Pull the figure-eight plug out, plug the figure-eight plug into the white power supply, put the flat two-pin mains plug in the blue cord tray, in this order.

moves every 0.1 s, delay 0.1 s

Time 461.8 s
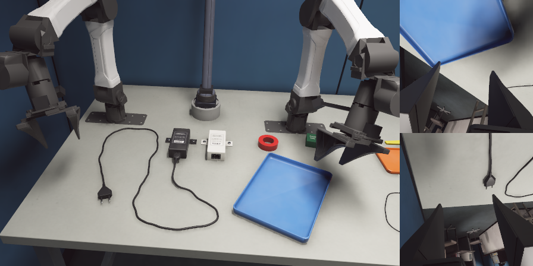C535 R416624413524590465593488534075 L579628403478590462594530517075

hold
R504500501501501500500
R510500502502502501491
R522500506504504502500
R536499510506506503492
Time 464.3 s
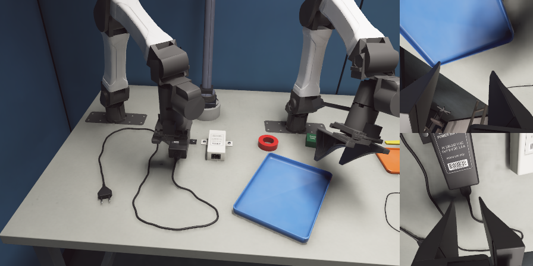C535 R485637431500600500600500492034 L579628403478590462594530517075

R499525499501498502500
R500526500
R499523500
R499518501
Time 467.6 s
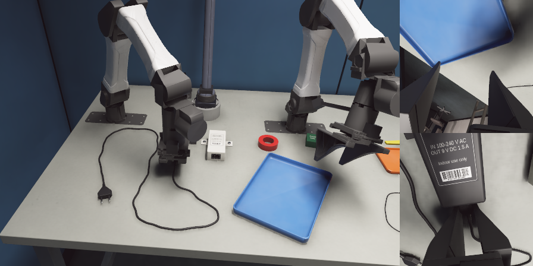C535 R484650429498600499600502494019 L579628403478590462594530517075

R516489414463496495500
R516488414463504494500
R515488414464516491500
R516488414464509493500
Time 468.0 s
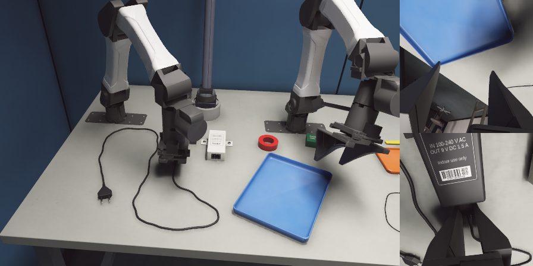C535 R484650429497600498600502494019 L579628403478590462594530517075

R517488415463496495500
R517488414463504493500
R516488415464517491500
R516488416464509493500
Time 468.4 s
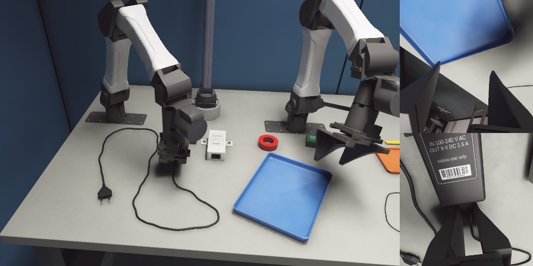C535 R484650428498600498600502494019 L579628403478590462594530517075

R517489417464495495500
R517489417464497494500
R515489419466509493500
R513488437474512493500
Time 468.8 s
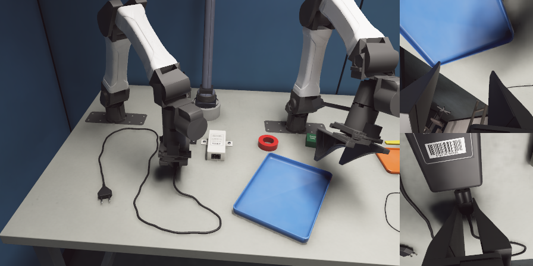C535 R485650419500599484600500497019 L579628403478590462594530517075

hold
hold
hold
hold
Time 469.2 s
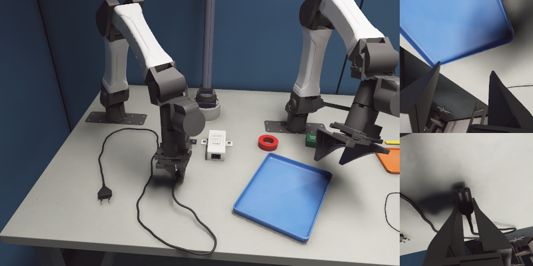C535 R488648409502595470599494490019 L579628403478590462594530517075

hold
R509498495499500500500
R516499499503499501500
R529501505509498502500
R538503513514497502500
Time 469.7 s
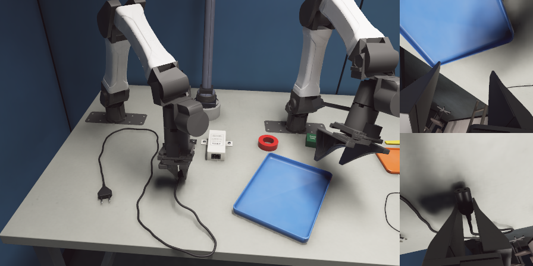C535 R490648408502596471599495490019 L579628403478590462594530517075

R545504518517497503500
R543504522517497503500
R533504523513498503500
R520503524508499502500
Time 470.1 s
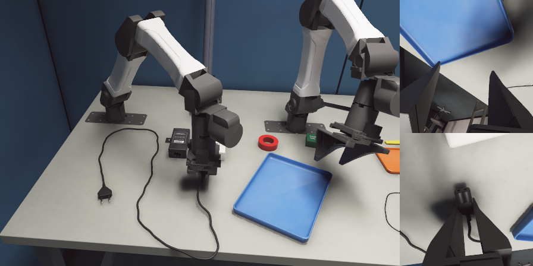C535 R506649414500600492600500494019 L580628403478590462594530517075

R510501521
R506501515
R502501510
hold
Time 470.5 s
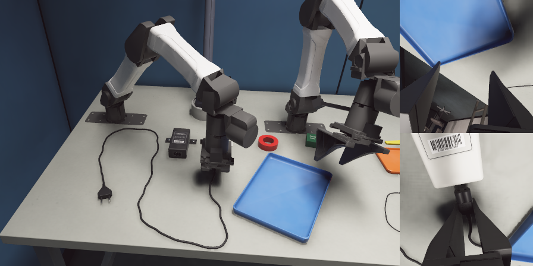C535 R512650422498600499600502495019 L579628403478590462594530517075

hold
hold
R503495502500499498500
R504494503499499497500
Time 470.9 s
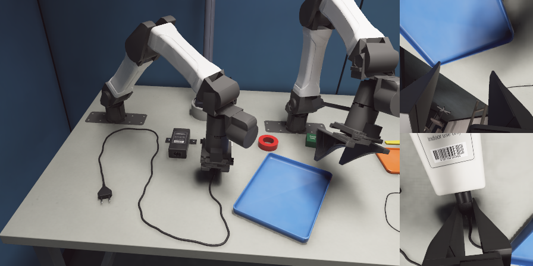C535 R511650423497600499600503495019 L579628403478590462594530517075

R503495502499500497500
hold
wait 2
R501499502
R501500503
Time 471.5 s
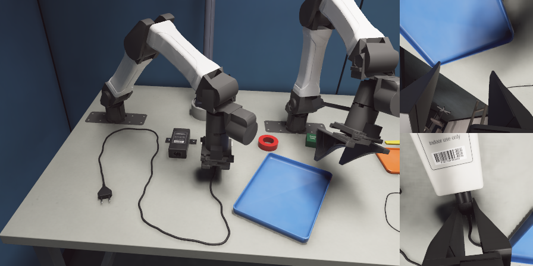C535 R512650424499600499600501495019 L579628403478590462594530517075

R501500504
R501498506
R501497511503499500500
R500497515505499500500
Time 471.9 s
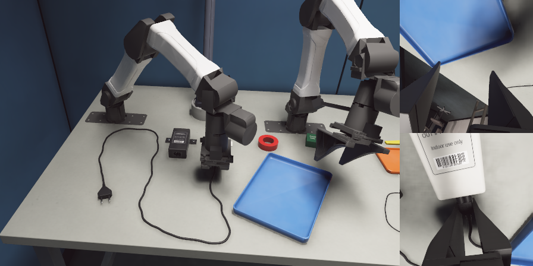C535 R512650425499600498600501495019 L579628403478590462594530517075

R501497516505499500500
R500498514
hold
hold
R496496537514497503500
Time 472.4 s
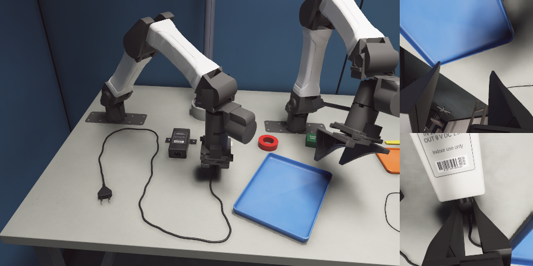C535 R512650426500600499600500495019 L580628403478590462594530517075

R493492561524496505500
R490486582533494506500
R487479602541493509500
R484471622549499513500
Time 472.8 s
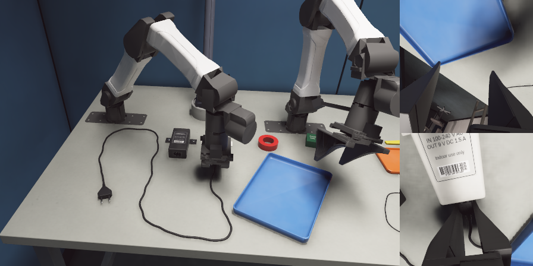C535 R512650428499600502600501496019 L579628403478590462594530517075

R482462643558503516500
R491456657565498511500
R500451669570491506500
R500449670571497508500
